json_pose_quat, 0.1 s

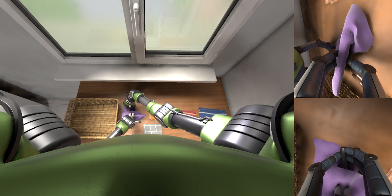R 383 155 21, -2 0 -100, 41 -91 0, 9, tips 0 -12 145, 12 13 147, -12 14 147. L 295 130 47, 64 0 -77, -77 0 -64, 0, tips 0 6 143, 12 -6 146, -12 -6 146. Base. Head 0 69. Camera 88 2 1016, 36 0 -93, 0 -100 0
{"right": {"position": [0.383, 0.155, 0.021], "rotation": [0.000, 0.978, 0.209, -0.008], "gripper": 0.009, "thumb": [0.000, -0.012, 0.145], "index": [0.012, 0.013, 0.147], "middle": [-0.012, 0.014, 0.147]}, "left": {"position": [0.295, 0.130, 0.047], "rotation": [0.241, -0.665, 0.665, -0.240], "gripper": 0.000, "thumb": [0.000, 0.006, 0.143], "index": [0.012, -0.006, 0.146], "middle": [-0.012, -0.006, 0.146]}, "base": [0.000, 0.000, 0.000], "head": [-0.001, 1.200]}

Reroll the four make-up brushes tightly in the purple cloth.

{"right": {"position": [0.390, 0.158, 0.021], "rotation": [0.000, 0.978, 0.209, -0.007], "gripper": 0.000, "thumb": [0.000, 0.005, 0.137], "index": [0.012, 0.000, 0.141], "middle": [-0.012, 0.000, 0.141]}, "left": {"position": [0.294, 0.130, 0.047], "thumb": [0.000, -0.012, 0.132], "index": [0.012, 0.011, 0.137], "middle": [-0.012, 0.011, 0.137]}}
